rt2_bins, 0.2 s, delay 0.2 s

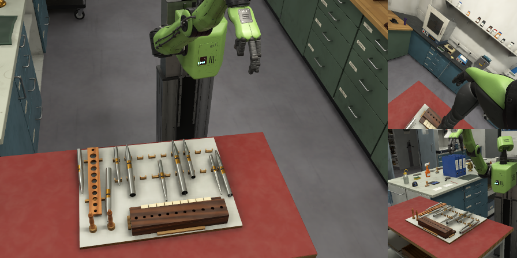R 593 -86 1502, 0 0 -100, 100 0 0, 96, tips 15 -12 123, 23 106 124, 6 106 125, -10 40 66. Base. Camera 1490 -590 2167, -67 28 -68, 32 94 6

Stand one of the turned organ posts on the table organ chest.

0 144 107 112 134 130 119 63 128 133 128 129 123 128 128 123 128 128 128 128 128 128 128
